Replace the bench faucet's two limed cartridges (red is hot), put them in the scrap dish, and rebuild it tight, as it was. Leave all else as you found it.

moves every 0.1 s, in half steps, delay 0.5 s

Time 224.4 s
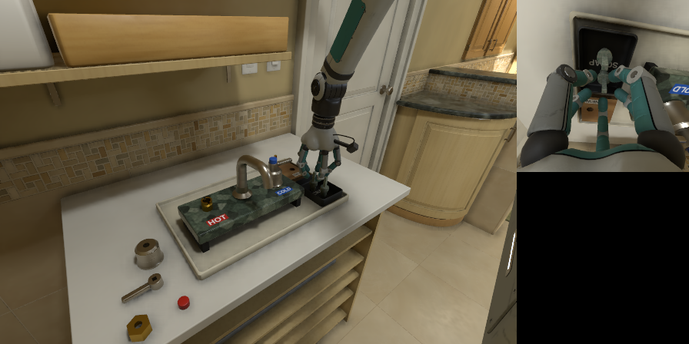C531 R545595417497600504402497519044t500470647i528491647m518525647r482524647l472491647e565453358

R423516568521508517500
R433534555513508513500
R449546539507506507500
R470544523501502502500
R488532508
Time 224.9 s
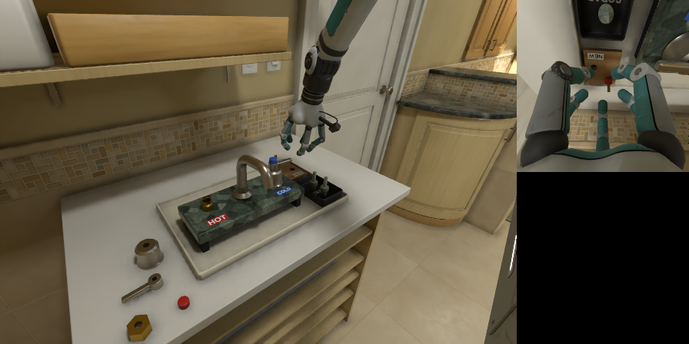C531 R531582434485597521405480525053t500466647i532490647m521528647r479528647l467490647e565448354

R500516500497500499500
hold
hold
hold
hold
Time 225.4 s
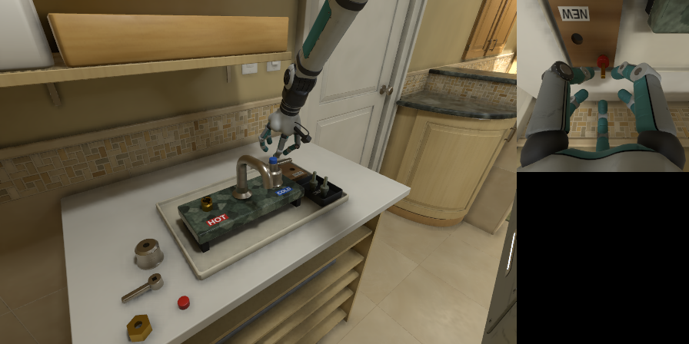C531 R517592446480594528408472527053t500466647i532490647m521528647r479528647l467490647e558461360

R502506499496500498500t500504500i496501500m497496500r503497500l505501500
R502514499491500494500t500506500i494502500m496495500r503495500l506502500
R500526500485500488500r503495500l506502500
R500532500479500483500t500506500i494502500m496495500r503495500l507502500
R500536500476500482500t500506500i494502500m496495500r504495500l506502500
R500534500477500484500t500506500i494502500m496495500r504495500l506502500
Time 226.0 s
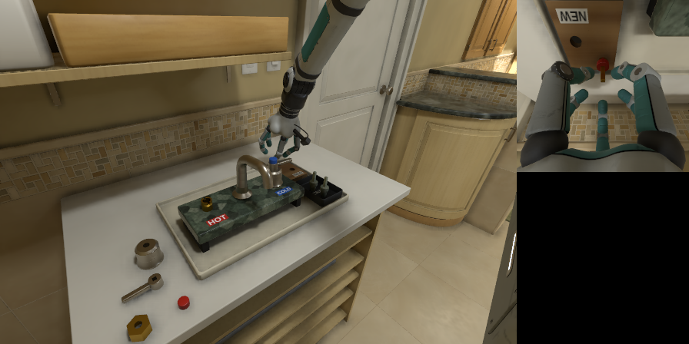C531 R517594446480594527408473528053t500466647i532490647m521528647r479528647l467490647e557464361

R500530500481500486500t500506499i494502499m496495499r504495499l507502499
R501522497486500490500t500506499i494502499m496495499r504495499l507502499
R501512497491500494500t500505500i494502500m497495500r504495500l506502500
R502506499495500496500t500504500m497496500r503496500l505502500
Rt500504500m501500500r503496500l501500499
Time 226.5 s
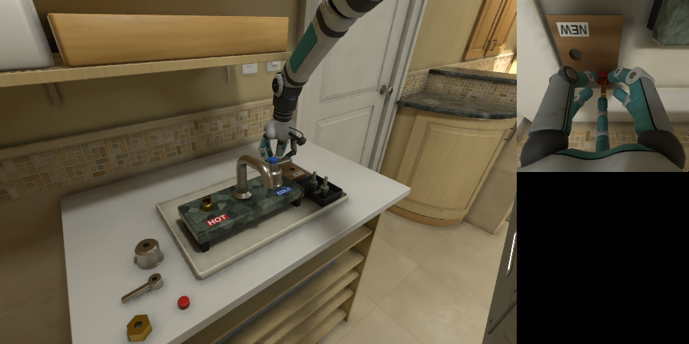C531 R517602446492599510406489531036t500475647i524492647m515521647r484521647l476493647e555476364

Rt500504498i493502496m496494496r504495497l507502496
Rt500511493i482506489m489485489r510486490l518506489
Rt500518488i473509480m483477481r516478481l527509481
Rt500519487i471510479m482475480r517476479l529509479
Rt500516490i475509482m484478483r515480483l525508483
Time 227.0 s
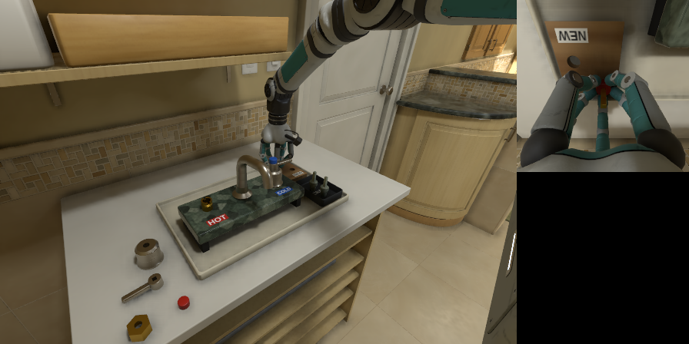C531 R517606446500600500405500532022t500482647i518494648m512516648r489516647l483495648e553490366

Rt500512493i480507487m487483488r513484488l520507488
hold
R501496497t500514492i477508485m485481486r515482486l522509486
R501482497t500516491i475509483m484479484r516480484l525509483
R502468499t500516490i475509482m484478483r516480483
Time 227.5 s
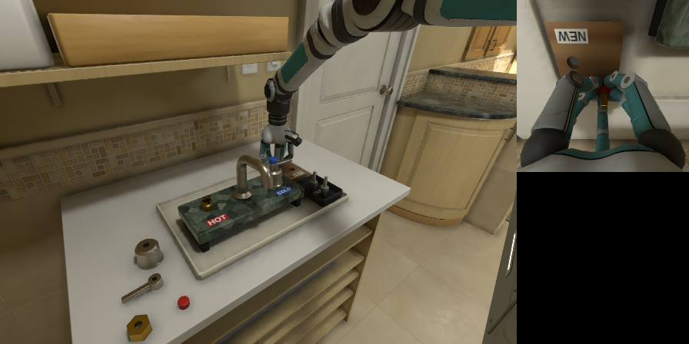C531 R517607446500600500405500532018t500484645i516495646m511515646r489514646l485495646e553490366

R502470499505500504500
R500476500513500508500r516479483
R501472497518500512500t500519488i471510478m482475479r518477479l528510479
R499470491523500516500t500521486i468511475m480473476r520474476l531511476
R493468476527500518500t500517489i473509480m483477481r517478481l526510481
R488456460528500520500
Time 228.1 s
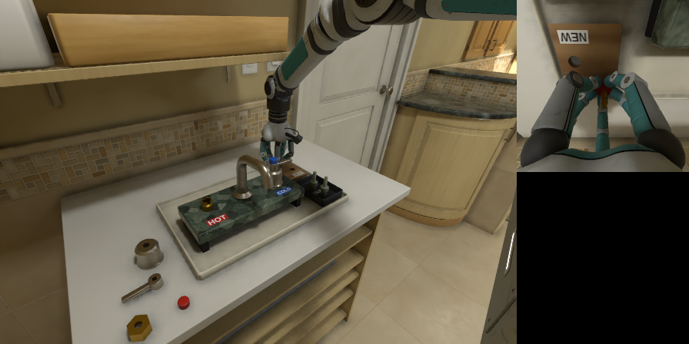C531 R517605445500600500405500531019t500484645i516495646m511515646r489514646l485495646e553488366

R479434444519500514500
R473422431i473510480
R465418427497500499500t500518489i471510479m481476480r518477480l528511480
R461422427492500496500t500521486i468511475m480473476r520475476l530512476
R455426426491500494500t500523485i466512472m478471473r522472473l533512473
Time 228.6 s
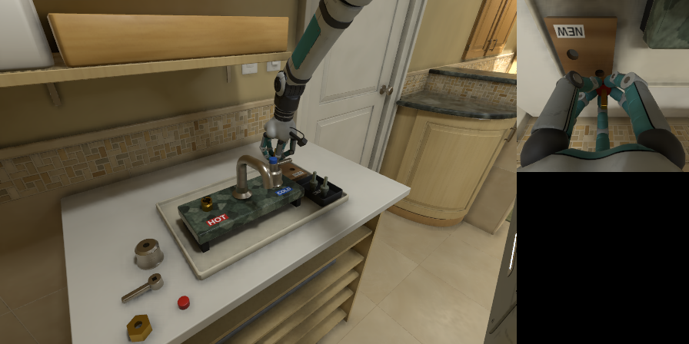C531 R516597443486597519406481530018t500484645i516495646m511515646r489514646l485495646e555470362

R451430427491500494500
R445434426
R438442426500500500500
R433452425505500504500
R427464424506500506500
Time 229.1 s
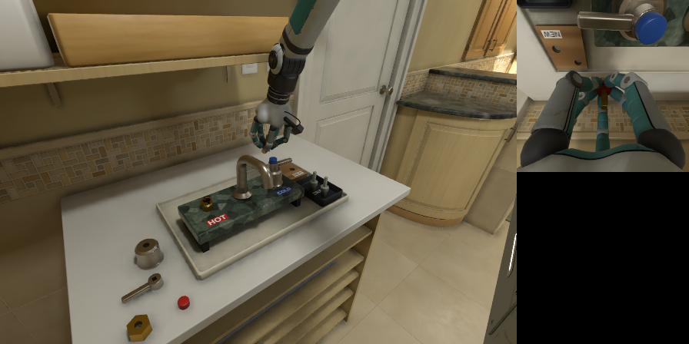C531 R507578425484596523407478529018t500484645i516495646m511515646r490514646l485495646e554447349

R428478421
R430494417497500499500
R439514413487500492500
R449530414477500484500
R460550423473500482500
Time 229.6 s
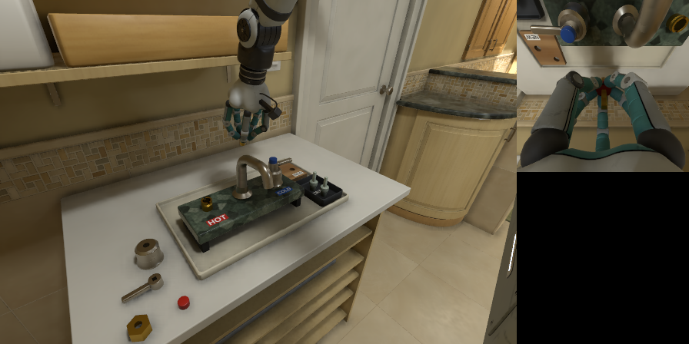C531 R491563405484596523407478529018t500485645i516495646m511515646r490514646l485495646e549435334

R472564437474500483500
R487566458479500487500
R494558477487500494500i466512471m477471472r523473472l532513473
R501542490494500499500
R502528496
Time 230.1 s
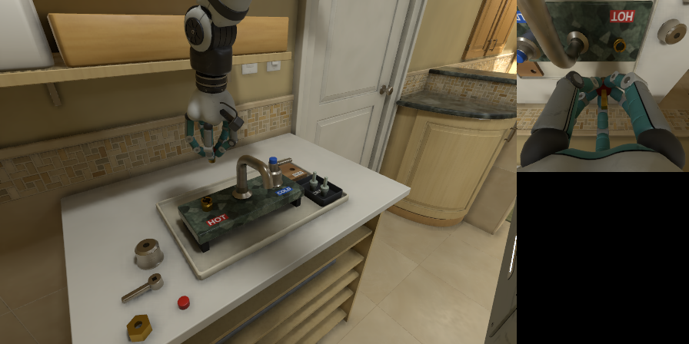C531 R474566383492599513406488531018t500485645i516495646m511515646r490514646l485495646e540436326

R502512499
hold
hold
hold
hold
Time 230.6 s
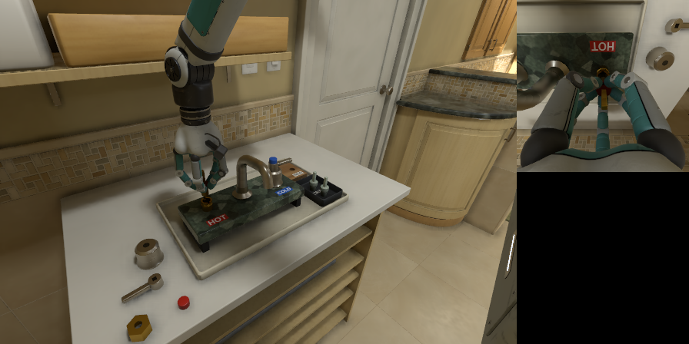C531 R471581374500600501405500532018t500485645i516495646m511515646r490514646l485495646e530448329

Rt500517490i472511479m481476480r519477480l526511481
Rt500515491i474510481m483479483r518480482l523510484
R506498501m483478482
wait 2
R503496501
hold
R503498501
hold
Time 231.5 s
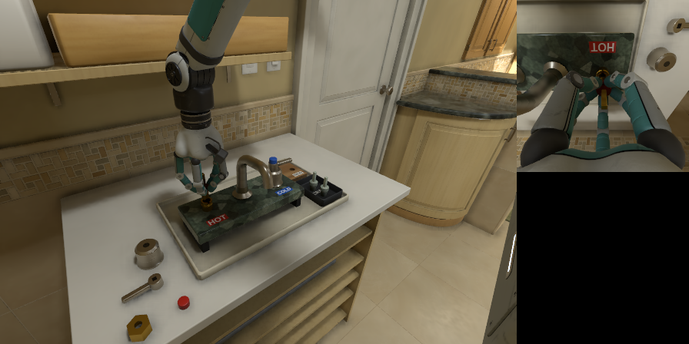C531 R471582374500600501405499532019t500484645i516495646m511515646r490515646l485496646e530449330

R503500501
R503504501
R503508501
R503508501
R503508501
R504508499
R504508499
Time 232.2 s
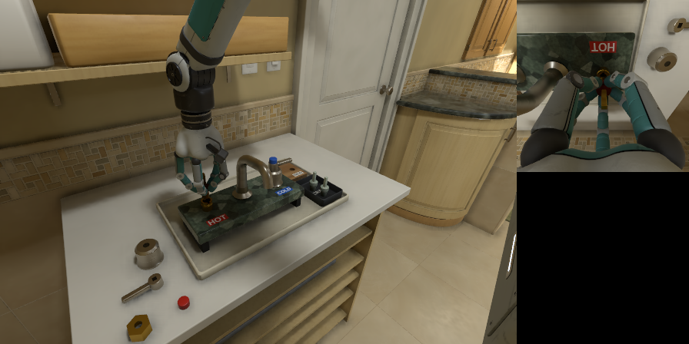C531 R471583374500600501405500532019t500484645i516495646m511515646r490515646l485496646e530449330

R503508501
R503510501
R502510499
R503512498t501516490i473512479m481476480r519478480l525510483
R504516499t501518489i470513476m479474477r520475477l528511480
